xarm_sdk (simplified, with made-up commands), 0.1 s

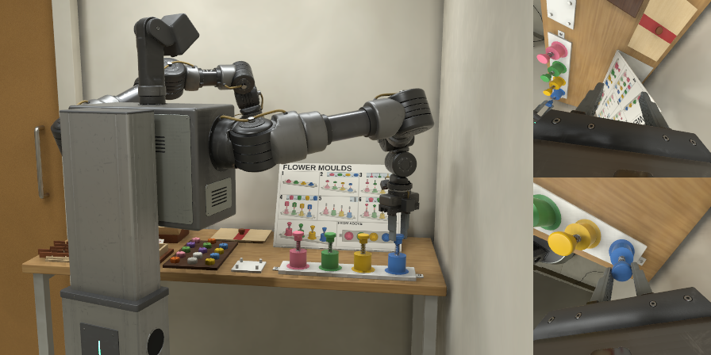R 528 -482 119, 0 0 -100, 83 -56 0, 32. L 657 3 302, 11 -22 -97, 88 47 0, 63. Base. Camera -1122 -854 574, 89 42 -17, 43 -90 -1
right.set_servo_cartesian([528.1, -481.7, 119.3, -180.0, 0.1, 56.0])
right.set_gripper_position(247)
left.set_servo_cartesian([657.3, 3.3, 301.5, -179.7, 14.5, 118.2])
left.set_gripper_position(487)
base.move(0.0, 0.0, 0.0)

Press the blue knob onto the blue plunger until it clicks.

right.set_servo_cartesian([527.9, -481.4, 107.5, -180.0, 0.1, 56.1])
right.set_gripper_position(154)
left.set_servo_cartesian([657.5, 3.3, 301.5, -179.7, 14.5, 118.2])
